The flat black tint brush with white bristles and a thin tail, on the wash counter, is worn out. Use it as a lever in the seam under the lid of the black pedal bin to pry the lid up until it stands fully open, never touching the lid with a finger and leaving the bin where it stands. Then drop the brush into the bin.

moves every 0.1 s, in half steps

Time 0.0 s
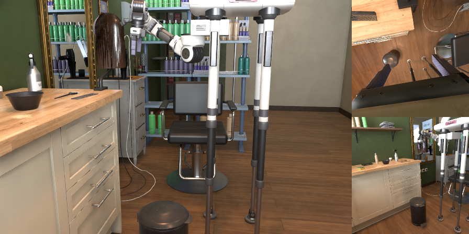C513 R446511669490599513513488598110e461471750

hold
R494502499499502506500
R487502494499504513495
R477504491497508521500
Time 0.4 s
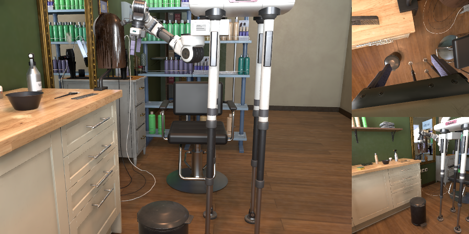C513 R444511669484598513516490598105e461470750

R469506487497510528497
R465508487496512534500
R465508487496512534496e500492493
R465506487496512534500e492500491
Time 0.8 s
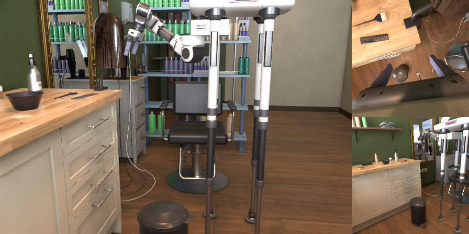C513 R438513666466593513525496597098e463467748

R464506486494512535497e487504487
R465504487496512537500e490498485
R466504489497512536500e486500483
R471504488496510529500e486502483
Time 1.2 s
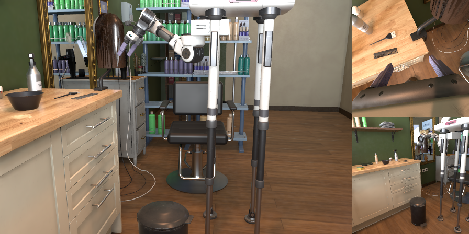C513 R430514664442580515534507594095e460467745

R477504491497508521500e491498487
R487502494500504514500
R493500497500502507500
R497500499499502503500
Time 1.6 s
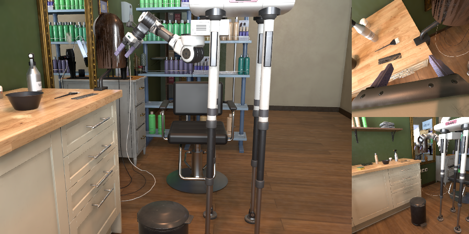C513 R427514662436575517536511593095e459466743

R498500501
hold
hold
R500500500500498500497
R494496499505494497500
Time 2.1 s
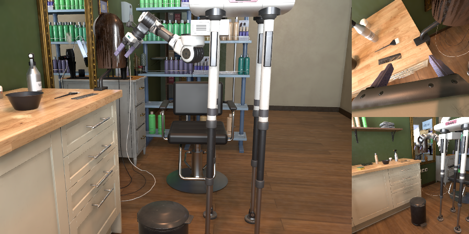C513 R427514663436575516536510593094e459466743

R487490499511488491500
R481486496514480486500
R476484492518476481496
R473482489523476480500
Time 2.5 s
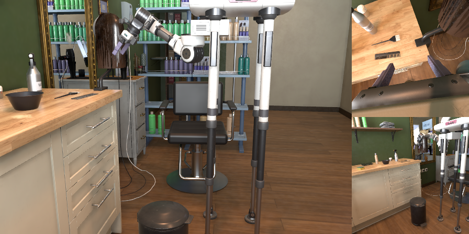C513 R423511662442580517522496597088e458467742

R472482483524478482500
R469486472526480481500
R468492463526482481497
R463500448527482479500
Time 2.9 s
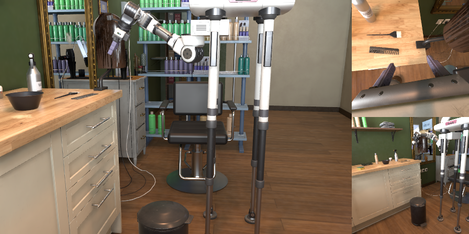C513 R417509657451584523508478597085e454464733

R460508436527484479500e461500401
R455516425527484479500e457512389
R450524421526484478497
R447532427523480477500
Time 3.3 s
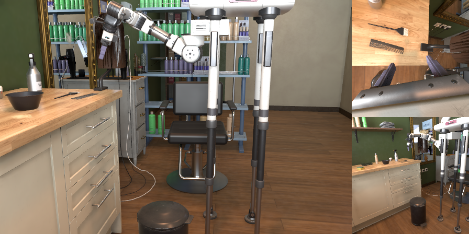C513 R406513640463585537489457590082e446466710

R445538438519478478500
R446542455514476478500
R446544469512474478496
R450544483508472476500
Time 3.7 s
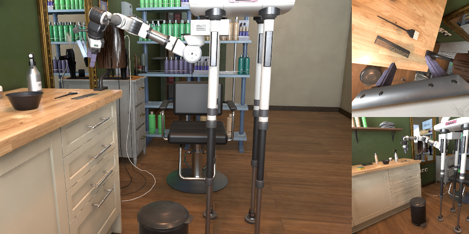C513 R394521631471587540465452580078e441473694

R453542495505470475500
R457540504503470476500
R460538508503472476497
R463532513503472476500
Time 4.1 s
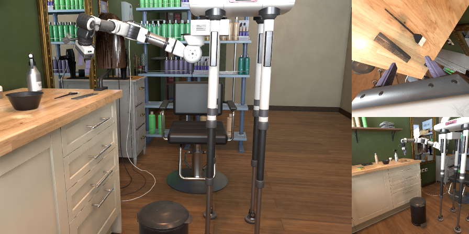C513 R385530632480590538441458569075e438480691

R463530517502472474500
R467528522502470474500
R468524521502470474500
R471522522501470476500
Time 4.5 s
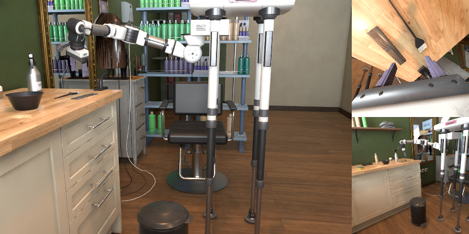C513 R379535637490593536421471554075e436486690

R472520523501470476497
R471518524499470477500
R468516524499470477500
R461518521497470478500
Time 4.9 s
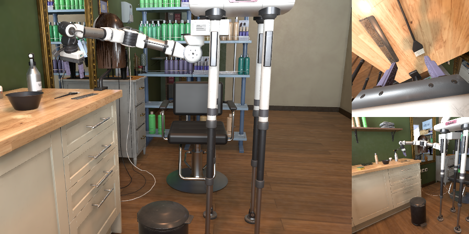C513 R372539642499594533407487535072e436490687

R458520516497472478500
R464516512498476482500
R476508507497482488500
R486502504498490494500
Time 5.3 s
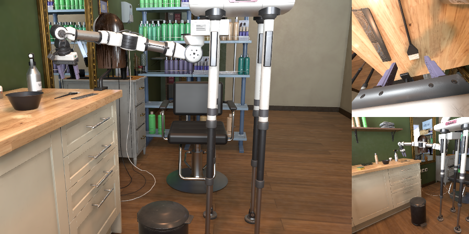C513 R366542644506595531402499521072e436495677

R494500502499496498500
R497502499500498500500
hold
R500500500
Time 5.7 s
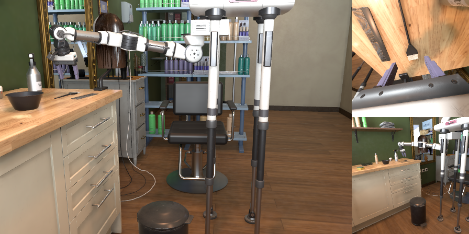C513 R365542644506595532402500519072e437495675

hold
R499502503
R499518513
R501540526
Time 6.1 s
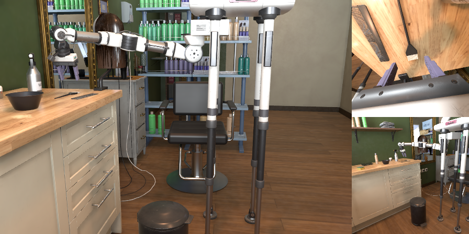C513 R365543645506595532402499519072e436495678

R500564543
R501576548
R499568532
R500552507
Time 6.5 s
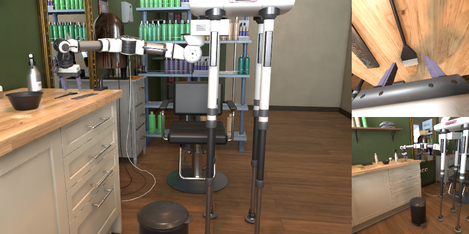C513 R365559654506595531402500519072e433501690

R501530497
R499514498
R498504501
hold
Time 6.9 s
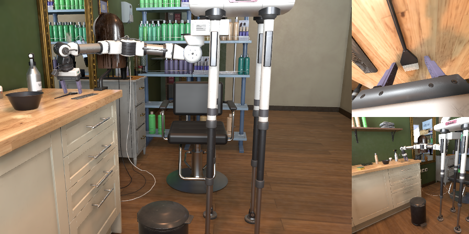C513 R365562653506595532402500519072e433503690

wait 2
R500498500500502500460
R500498500500502500460
R500500500500500500460
R500500500500500500460
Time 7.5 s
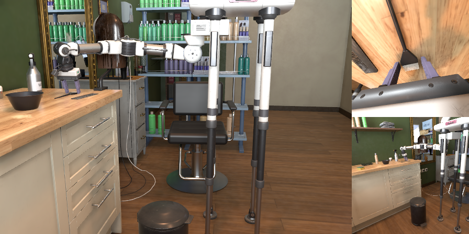C513 R365562653506595531402500520048e433503690

R500500500500500500460
R500500500500500500490
R500500500500500500490
R500500500500500500490
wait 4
R498476508
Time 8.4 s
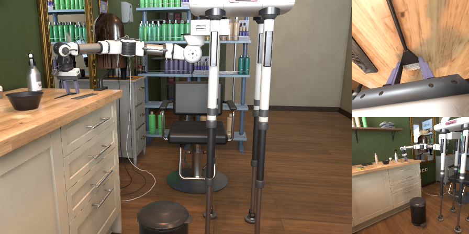C513 R365561653506595531402500520043e433503690

R501450512
R517432489501504502500
R538432456503508505500
R554442430503508508500
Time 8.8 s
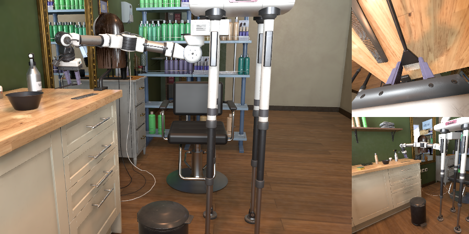C513 R370548648505594532403497523043e434496690

R564454423502510511500e511454488
R574462427501512512500
R580464432497512514500
R586470438497510514500
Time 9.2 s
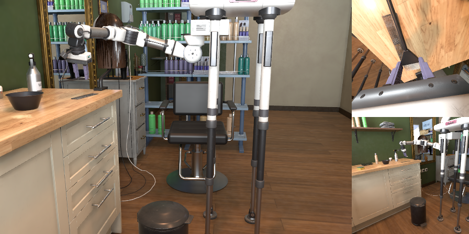C513 R385540633497595532406487531043e436487690

R588478441498510516500
R592488443498512516500
R595496444496512515500
R597502447497512514500
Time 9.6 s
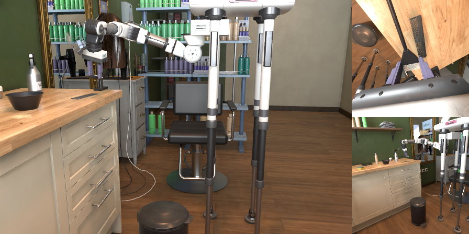C513 R405537621489594531411477538043e438482689

R597506450498510516500
R596514453500510514500
R595522456500512514500
R595532458501512516500
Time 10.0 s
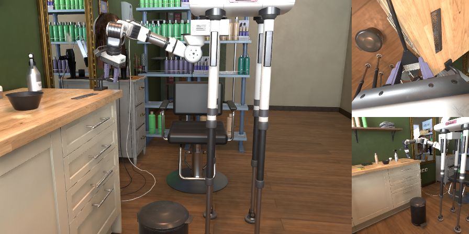C513 R425541611480593532417466545043e440479683

R596536460503512515500
R597538462503512515500
R597538465503512515500
R595538466503512515500
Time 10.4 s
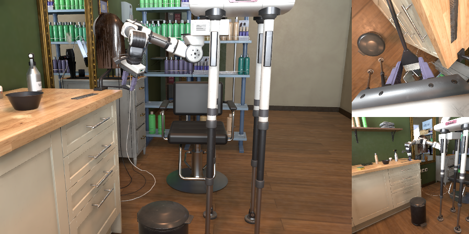C513 R446549602472589536426456551043e443480670

R596536467504514514500
R597536469506514516500
R598536471505512518500
R599534472505512518500
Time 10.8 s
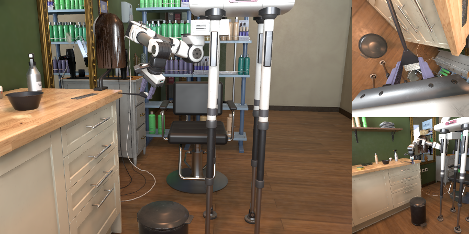C513 R466557596465583543437445555043e450483652

R600532474505514518500e560510414
R600530474504514517500e572502413
R602528473502514518500e575510418
R604528476503514519500e584514420
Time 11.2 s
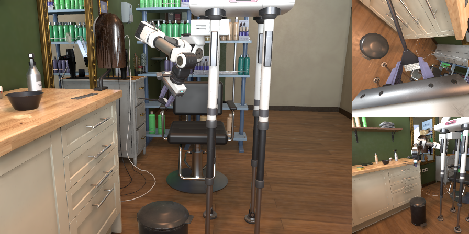C513 R488563590459577549452436559043e464485634

R599528479503512519500e591508427
R581520484503510515500e574510446
R560514489499508510500e550514464
R534508494499504506500
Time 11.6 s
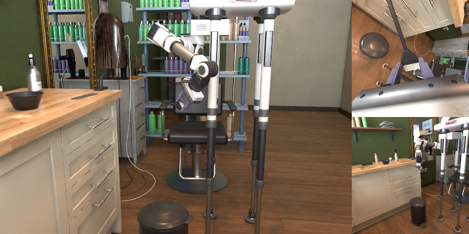C513 R503567587454571553463430561043e479488622

R515504497499502503500
hold
R500500500
R500500500
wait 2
R500504500
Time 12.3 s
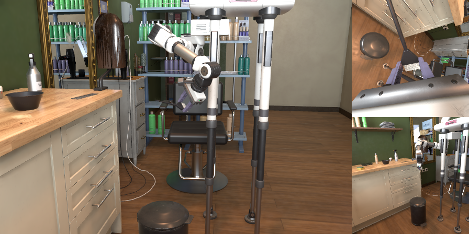C513 R505567586454571553464430562043e481489621

R500510500e502512499
R500520500e500522500
R500528500e500528500
R500534500e502532499
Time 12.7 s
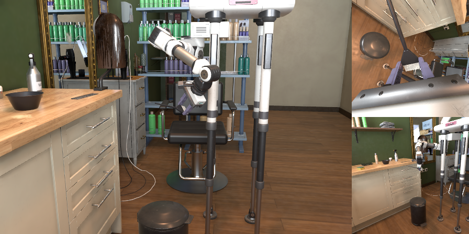C513 R505571586454571553464430562043e481493620

R500542500e502540499
R500548500e502546499
R500552500e499550498
R500546500e499546498
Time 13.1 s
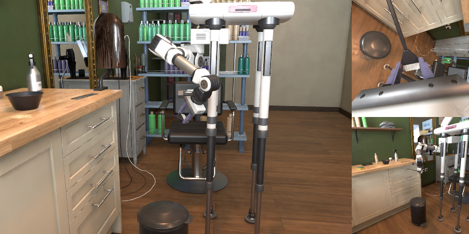C513 R505581587454571553464430562043e481502620

R500536500e500538500
R500540500e500540500
R500540500e502540499
R500542500e502540499
